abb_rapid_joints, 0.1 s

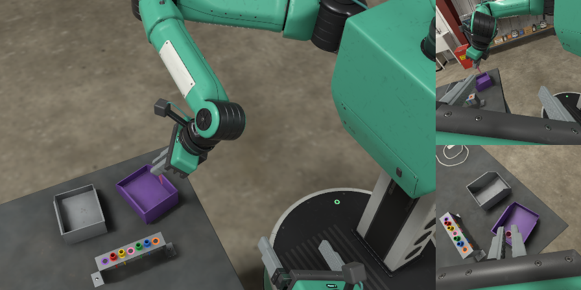R joints 96 40 -94 125 -120 107 119, 547 -203 152, 49 -37 -79, -62 -79 -1, 11. L joints 36 33 -11 118 117 -88 118, 452 129 254, -22 -93 -28, -85 33 -41, 110. Torso joints 545. Camera 775 407 1058, -32 -52 -79, -86 52 0
T_ROB_R: MoveAbsJ [95.6,39.9,-94.0,125.0,-119.8,106.8,118.9], vmax, fine, tool0;
T_ROB_R: g_MoveTo 10.9;
T_ROB_L: MoveAbsJ [36.1,32.6,-11.1,118.0,117.1,-87.7,117.9], vmax, fine, tool0;
T_ROB_L: g_MoveTo 110.0;
Set_torso [545.1];

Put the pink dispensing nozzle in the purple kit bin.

T_ROB_R: MoveAbsJ [97.8,40.3,-98.9,125.9,-117.6,105.4,124.9], vmax, fine, tool0;
T_ROB_R: g_MoveTo 8.8;
T_ROB_L: MoveAbsJ [35.9,32.6,-11.1,118.0,117.0,-87.7,117.7], vmax, fine, tool0;
Set_torso [546.9];
